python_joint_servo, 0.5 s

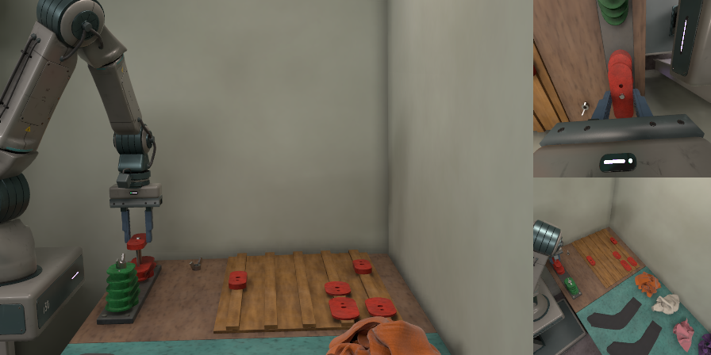R joints 16 27 68 138 -41 39 -7, 297 218 103, -1 0 -100, -100 0 1, 38. Torso joints 498. Base. Camera 605 -1321 478, -1 99 -16, 100 0 -3
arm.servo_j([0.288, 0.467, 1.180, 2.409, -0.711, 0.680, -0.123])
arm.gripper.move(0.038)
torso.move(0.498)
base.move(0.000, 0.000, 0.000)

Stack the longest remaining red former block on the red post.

arm.servo_j([0.113, 0.555, 0.977, 2.434, -0.911, 0.578, 0.046])
arm.gripper.move(0.028)
